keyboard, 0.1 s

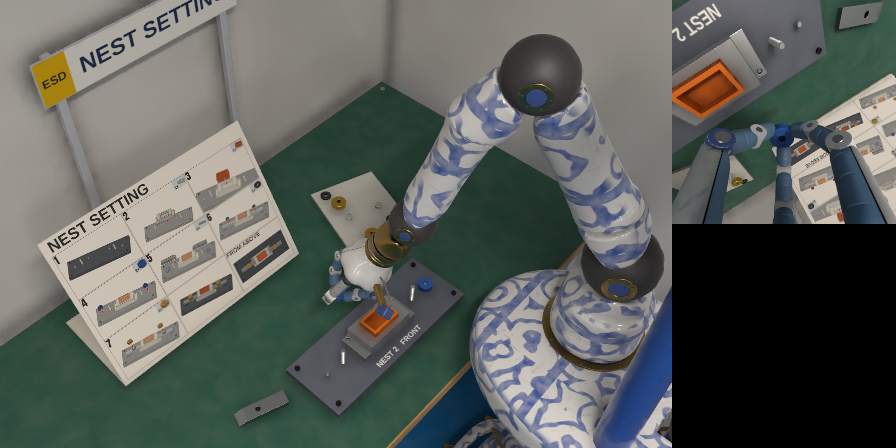R 0 1098 812, -45 88 14, -87 -47 16, 21, tips 0 -20 146, 15 8 147, -16 9 146. Base. Camera 1214, 0 75 66, 100 0 0

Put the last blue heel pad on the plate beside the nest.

> a3 f4 s20 k2 l4 x15
